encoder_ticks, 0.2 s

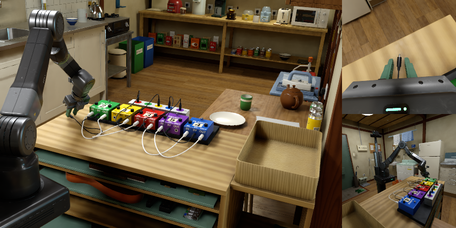R joints -30 56 68 39 41 -77, 607 363 24, 9 52 -85, 99 -16 0, 28. Torso joints 449. Base. Camera -536 -970 720, 77 52 -37, 57 -82 5
1707,2686,2820,2488,2514,1168,28,449,0,0,2048

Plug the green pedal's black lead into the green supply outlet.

1708,2693,2819,2493,2510,1161,28,449,0,0,2048
